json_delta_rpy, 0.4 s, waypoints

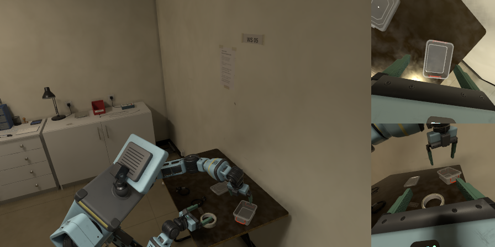R 524 189 127, 50 86 -10, 86 -50 0, 110. L 696 368 135, 12 33 -94, 96 -28 2, 110. Camera 886 -737 1084, -38 84 -39, 92 39 -7

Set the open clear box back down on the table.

{"right": {"rotation": {"roll": 0.0, "pitch": -0.1, "yaw": 0.0}}, "left": {"position": {"x": -64.3, "y": 1.9, "z": 38.1}, "rotation": {"roll": -3.4, "pitch": -3.5, "yaw": -9.2}}}
